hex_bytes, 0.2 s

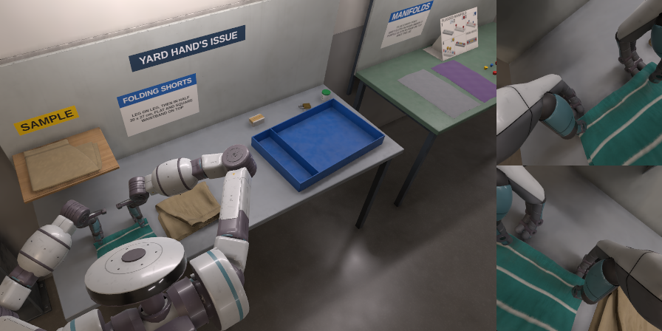R -470 1469 1001, 17 93 -32, -55 36 75, 18, tips 21 39 153, 30 77 155, 6 77 154. L -633 1468 911, 20 93 -30, 39 -35 -85, 19, tips 21 -38 153, 30 -78 154, 6 -78 154. Base. Camera 2328, 2 73 68, 100 -2 0

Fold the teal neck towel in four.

7FC8277E57937EE801CD58007EA7FB7FD80C80080280D7FE7F57D47E88677F07FFCA27FF8138007FE7E78018007EE801800800800
